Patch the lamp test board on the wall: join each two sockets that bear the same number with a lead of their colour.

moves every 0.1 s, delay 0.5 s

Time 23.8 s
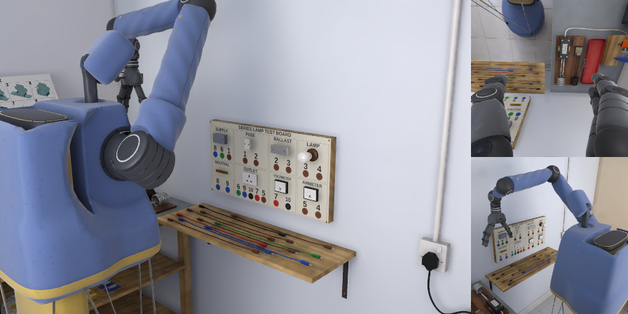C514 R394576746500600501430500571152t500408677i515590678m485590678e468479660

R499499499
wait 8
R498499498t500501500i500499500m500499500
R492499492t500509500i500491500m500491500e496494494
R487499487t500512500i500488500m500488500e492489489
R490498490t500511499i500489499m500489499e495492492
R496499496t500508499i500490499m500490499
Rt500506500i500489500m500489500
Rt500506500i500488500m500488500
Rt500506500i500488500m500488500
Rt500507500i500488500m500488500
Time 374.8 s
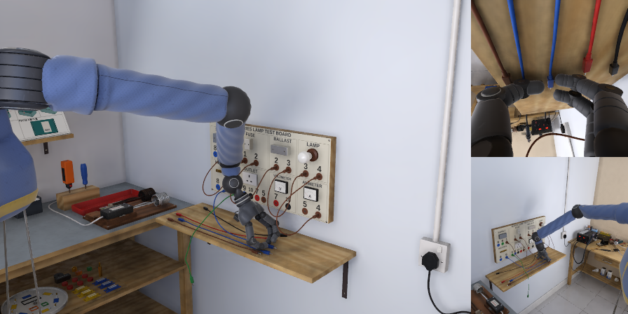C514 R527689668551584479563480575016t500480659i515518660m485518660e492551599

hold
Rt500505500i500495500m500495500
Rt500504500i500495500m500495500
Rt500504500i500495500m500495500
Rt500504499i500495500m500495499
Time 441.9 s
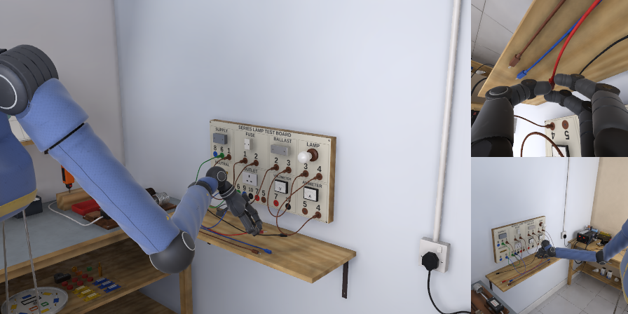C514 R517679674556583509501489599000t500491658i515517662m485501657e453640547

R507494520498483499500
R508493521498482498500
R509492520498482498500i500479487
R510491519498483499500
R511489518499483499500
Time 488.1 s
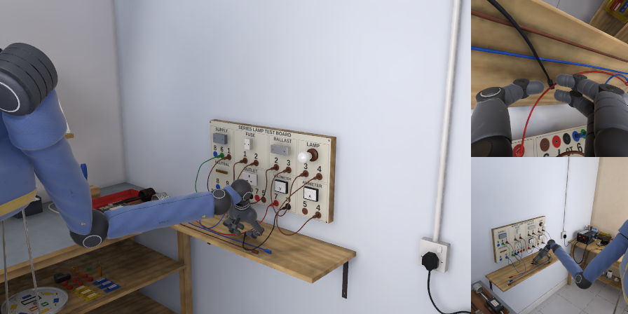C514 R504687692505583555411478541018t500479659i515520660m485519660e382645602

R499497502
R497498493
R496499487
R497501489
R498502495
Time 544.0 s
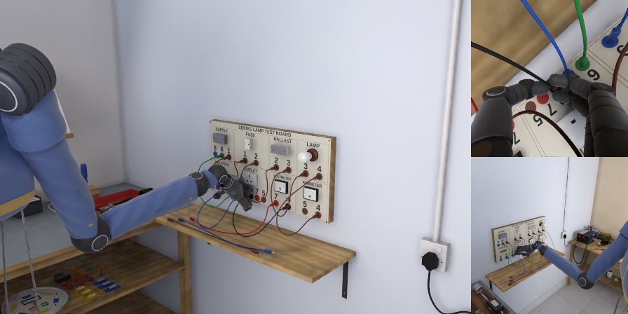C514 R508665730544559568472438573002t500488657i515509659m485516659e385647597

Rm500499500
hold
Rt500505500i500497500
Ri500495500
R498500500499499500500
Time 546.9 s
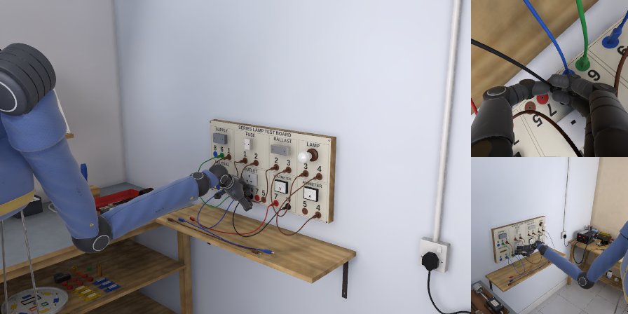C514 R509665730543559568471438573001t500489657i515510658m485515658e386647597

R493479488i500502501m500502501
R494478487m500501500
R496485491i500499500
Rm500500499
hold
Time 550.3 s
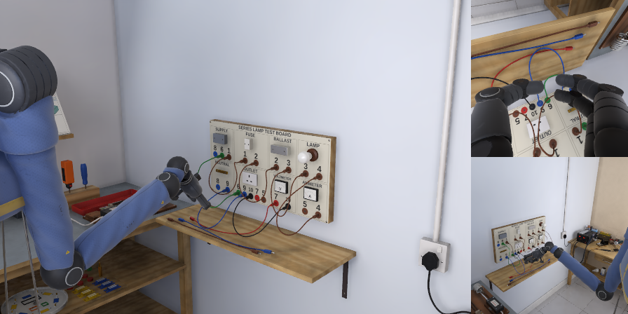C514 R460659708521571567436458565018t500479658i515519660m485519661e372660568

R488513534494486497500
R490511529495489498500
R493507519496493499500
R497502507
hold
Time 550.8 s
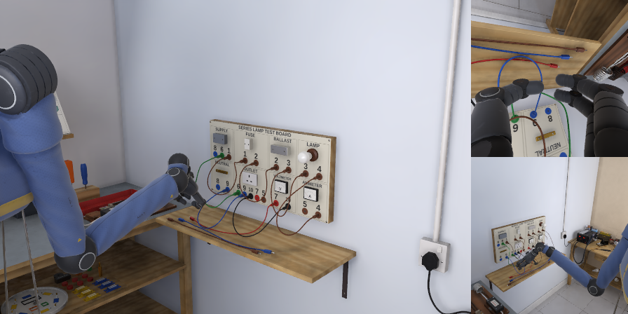C514 R449667723507579561416471547018t500479658i515519660m485519661e378655582

hold
hold
hold
R500500501500499500500t500501500i500499499m500498499
R503506503500493499500t500502499
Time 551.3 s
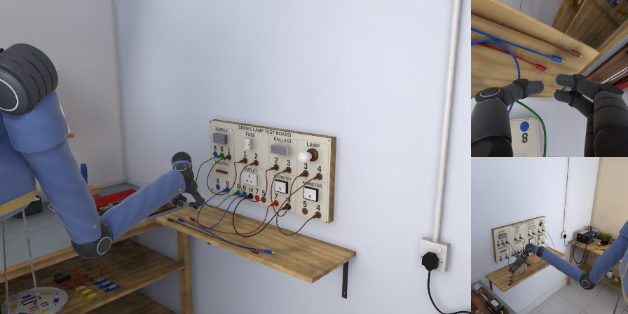C514 R445673736500584554409478534018t500479658i515519660m485519661e386650593

R506514505500488499500t500505498i500496498m500496498
R508518506500486499500t500501500i500499500m500499500
R507518506500485499500t500504499i500497499m500497499
R507517506501484500500t500499501i500500501m500501501
R506516506501486500500
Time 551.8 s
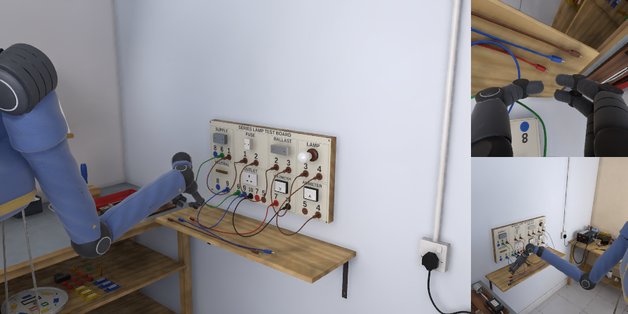C514 R445673736499584554408478533018t500479658i515519660m485519660e386649593

R505514504500492500500i500501501
R503512503
R501509501
R499505499t500500501
R498501499
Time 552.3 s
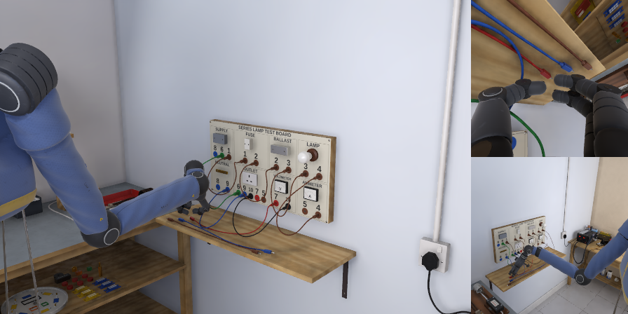C514 R449683740486584553403479507010t500483657i515516659m485516659e392644602

Re501499501
hold
hold
hold
hold
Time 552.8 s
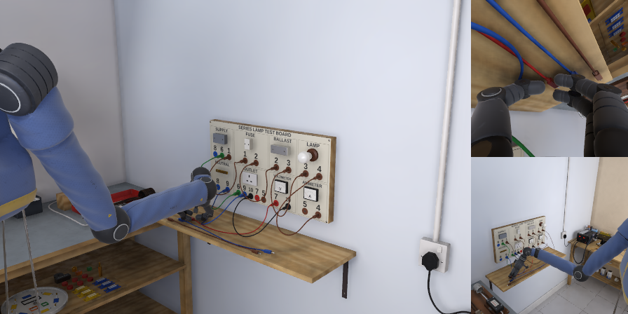C514 R451689742482584552402479500013t500481658i515517660m485517660e398642602

hold
R499499500t500500499
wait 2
R498499500
R498498501
R498499501
R498500500
Rt500500501
hold
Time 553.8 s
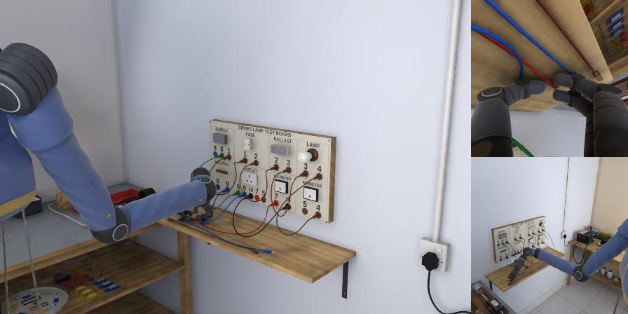C514 R451690742482584552402479501013t500481658i515517660m485517660e398642602

hold
Rt500505500i500496501m500495500
hold
Rt500505500i500495501m500495500
Rt500504500i500495500m500495500
Rt500504500i500495500m500495500
Rt500499500i500499500m500495500
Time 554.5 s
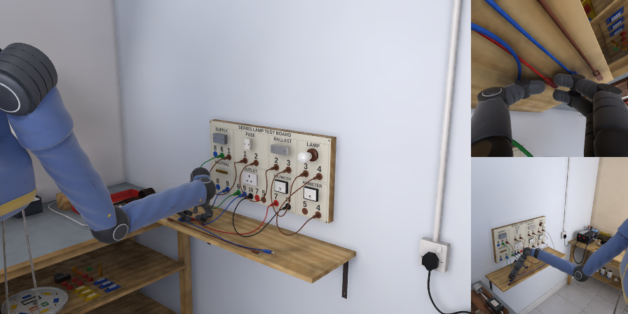C514 R451690742482584552402479501013t500481659i515517660m485517660e398642603

Rt500498499m500495500
R499501499500499499500m500495500
Rt500504498i500497499m500499499
Rt500509495i500493497m500496496
Rt500513493i500490495m500493494
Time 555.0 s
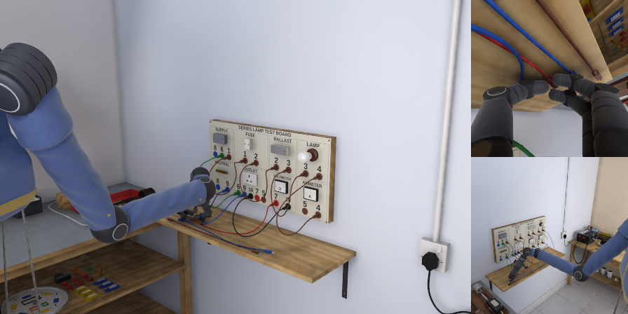C514 R450690742482584552402479501002t500487660i515514660m485509660e398642603

Rt500512493i500489495m500493495
R499498499i500488495
R498493498
R495486496t500511493m500495497
R492477493t500506497i500492496m500496499
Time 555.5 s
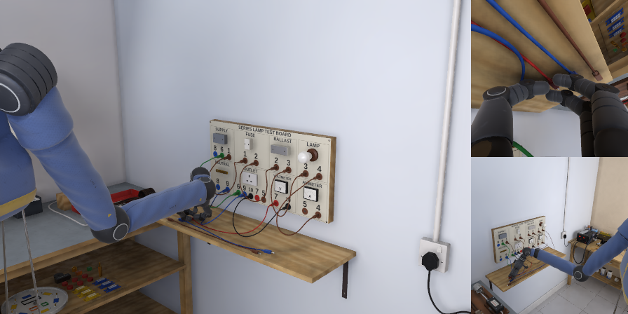C514 R450690742482584551402479500000t500489658i515514660m485503658e398642603

R492479492t500506497i500497499m500494498
R495489496t500508496i500496499m500493498
Rt500509494i500495497m500492496
Rt500509494i500494497m500491496
Rt500509494
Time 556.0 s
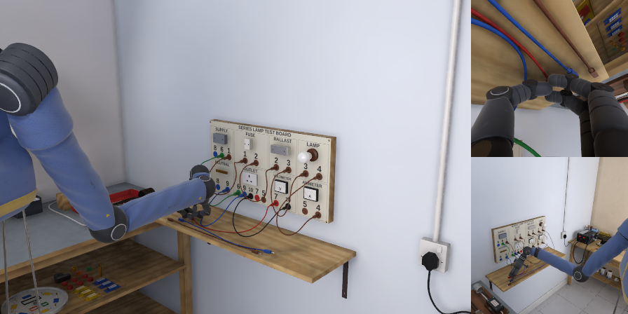C514 R450686741482584551402479500000t500494656i515506657m485503657e396642603

R499498499
Rt500510494m500491496
hold
hold
R494498496500502501500t500508495i500496498m500493496
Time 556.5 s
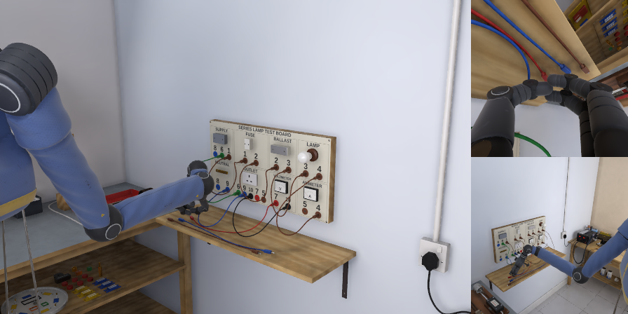C514 R448682740482584552402479500000t500494656i515505657m485502658e392641605

R490497492500503501500t500500498i500502500m500501499
R487497491500503501500t500491501i500509502m500511501
R488497492500503502500t500488502i500511502m500513502
hold
Rm500506501
R499499500
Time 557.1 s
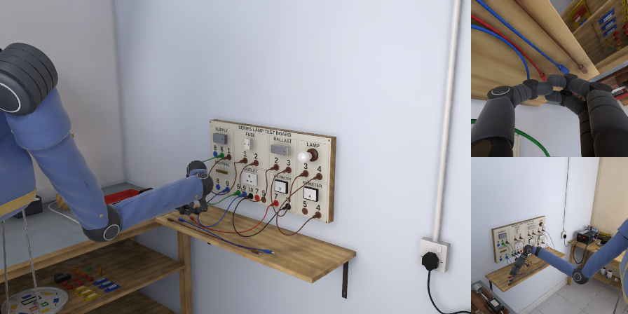C514 R447682739482584552402479502000t500494657i515505658m485503658e391642605

hold
R498498499
hold
R501498500e504497503
R513497508500495500500e518488515
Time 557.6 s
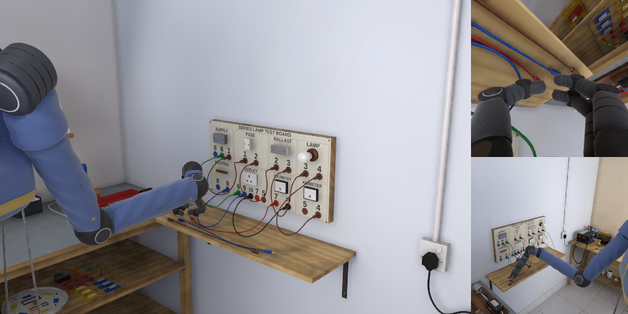C514 R444682736483583552403477505011t500483659i515516660m485516660e385644603

R523495514500492500500e533479524
R518494510500494500500e527484518
R505496503e511494506
hold
hold
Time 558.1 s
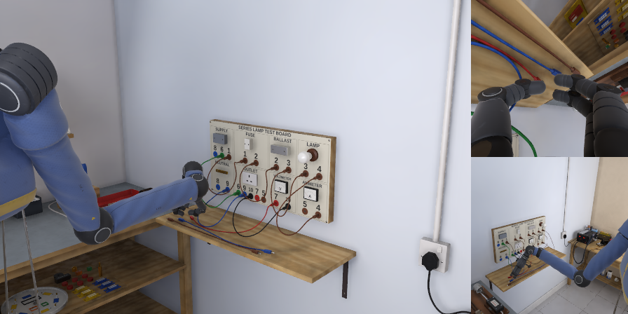C514 R444682737482584552403477504012t500482659i515517660m485517660e385643604

hold
hold
R501499499
R501499499
hold
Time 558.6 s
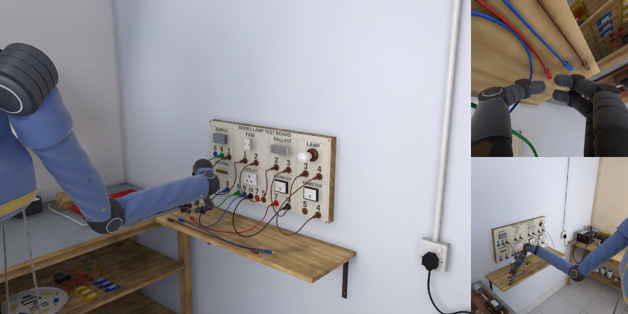C514 R450681741478583550403476496012t500482659i515517660m485517660e393637611

hold
R495507507
R493517513499501500500
R497518508
R499514503
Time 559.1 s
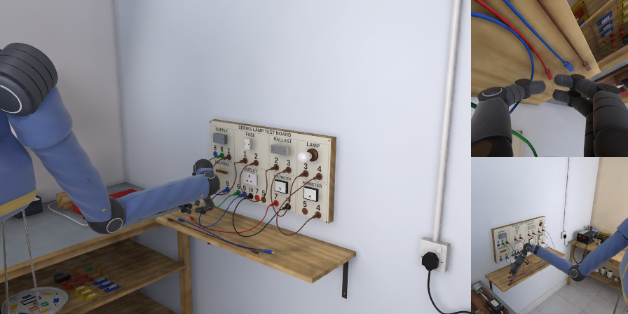C514 R451681740478583550403477497012t500482659i515517660m485517660e393637611

R500509500
R499505499
R498502499
hold
hold
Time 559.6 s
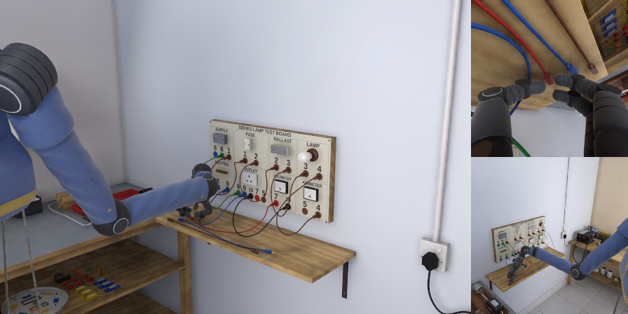C514 R449688744478584550403476498012t500482659i515517660m485517660e398638608

Rt500506500i500495500m500495500
hold
Ri500495500m500495500
Rt500504500i500495500m500495500
Rt500499500i500500501m500495500
Rt500499499m500495500
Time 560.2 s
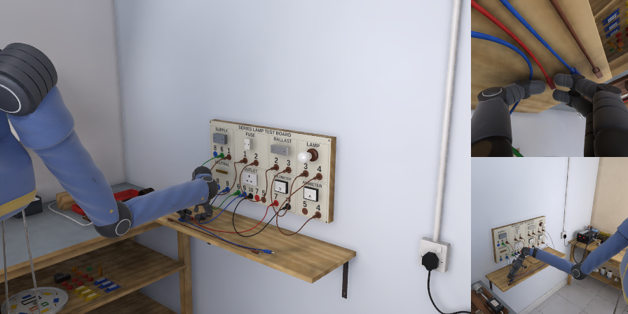C514 R450690745479584550403477498012t500482659i515517660m485517660e399639606

Rm500495500
Rm500495500
Rt500505498i500496499m500497498
Rt500511494i500492496m500495495
Rt500514492i500488494m500492494
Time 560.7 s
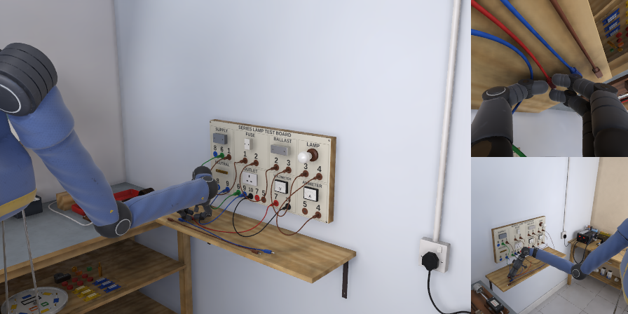C514 R450690744479584550403477498003t500486660i515513660m485509660e399639607

Rm500494496
hold
Rt500513492
R496498499
R496493498m500496498
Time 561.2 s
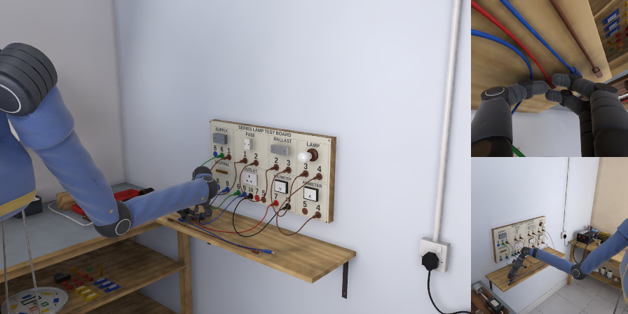C514 R450690745479584550403477498000t500486658i515513660m485503658e399639607

R495485497
R493476494t500509494i500488494m500498499
R494478494t500507496i500489495m500499500
R496489497t500508495i500488494m500498499
R499496499t500508496m500498500
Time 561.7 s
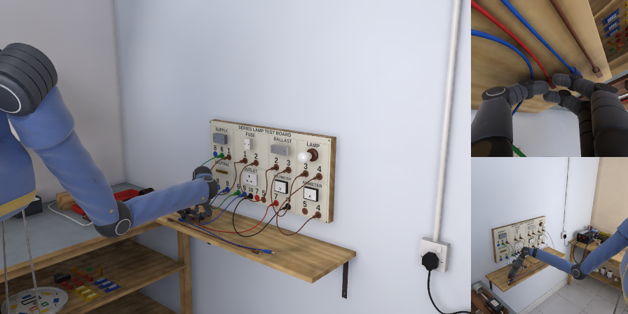C514 R450690744479584550403477498000t500487658i515514660m485500656e399639607

Rt500506497i500491495m500500501
hold
hold
hold
R497497499
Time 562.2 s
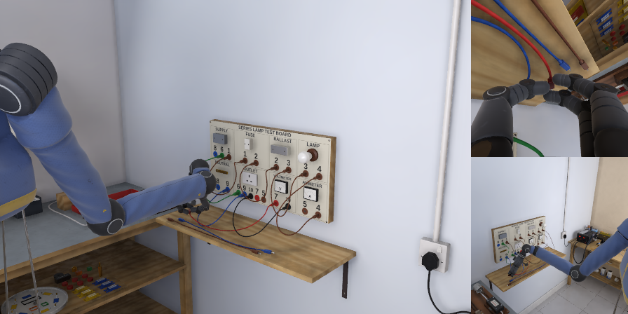C514 R447682742479584550403477498000t500489658i515514662m485500657e393638609

R497497499e499499501
hold
hold
hold
Rt500508495i500489494m500498498e510500498
